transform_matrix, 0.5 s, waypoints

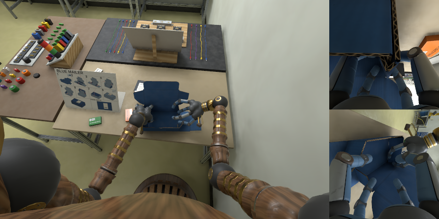R 588 4 116, -11 83 -55, 63 48 61, 89, tips 0 -55 179, 54 0 179, 0 54 179, -47 0 177. L 608 231 50, 63 5 -78, -62 64 -46, 47, tips 0 34 179, 38 -1 179, 0 -32 178, -35 1 179. Base. Camera 97 11 1019, 49 8 -87, 16 -99 0
right matrix: -0.772 0.627 -0.105 0.588 0.280 0.484 0.829 0.004 0.571 0.611 -0.549 0.116; gripper: 0.089; thumb: 0.000 -0.055 0.179; index: 0.054 0.000 0.179; middle: 0.000 0.054 0.179; ring: -0.047 0.000 0.177
left matrix: -0.473 -0.621 0.625 0.608 -0.769 0.637 0.050 0.231 -0.429 -0.457 -0.779 0.050; gripper: 0.047; thumb: 0.000 0.034 0.179; index: 0.038 -0.001 0.179; middle: 0.000 -0.032 0.178; ring: -0.035 0.001 0.179
base: 0.000 0.000 0.000

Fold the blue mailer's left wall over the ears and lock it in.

right matrix: -0.769 0.631 -0.103 0.592 0.268 0.464 0.844 0.007 0.580 0.622 -0.526 0.102; gripper: 0.047; thumb: 0.000 -0.035 0.174; index: 0.028 0.000 0.171; middle: 0.000 0.028 0.171; ring: -0.025 0.000 0.171
left matrix: -0.463 -0.628 0.626 0.610 -0.777 0.627 0.054 0.232 -0.426 -0.461 -0.778 0.050; gripper: 0.046; thumb: 0.000 0.034 0.178; index: 0.039 0.000 0.179; ring: -0.034 0.000 0.178
